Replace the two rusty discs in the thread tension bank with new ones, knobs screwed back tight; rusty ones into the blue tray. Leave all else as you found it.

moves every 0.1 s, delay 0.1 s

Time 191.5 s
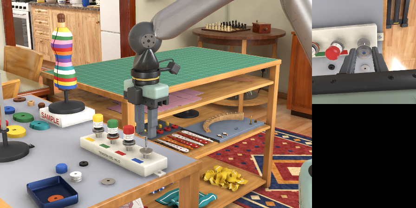C516 R491590498500600500571500429031e571493516

R500501501
R500503501
R500505500
R500506499
R500506500
R500505500
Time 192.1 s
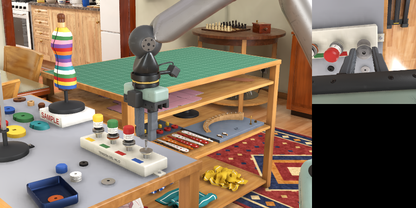C516 R491592498500600500571500429031e570493516

R500505500
R500506500
R500506500
R500505500
R500505500
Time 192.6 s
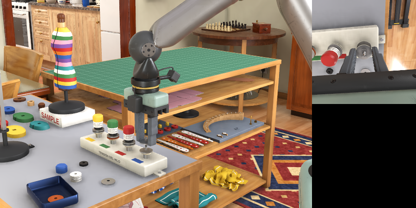C516 R491595498500600500571500429031e569494517

R500506500
R500506499
R500505499
R500505500
R500506501
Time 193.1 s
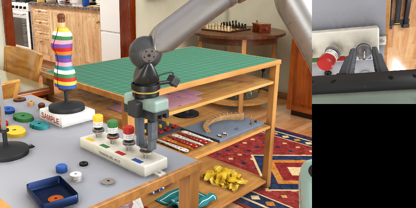C516 R491598498500600500571500429031e567495517

R500504500
hold
hold
R500501500500500500512
hold
R500500500
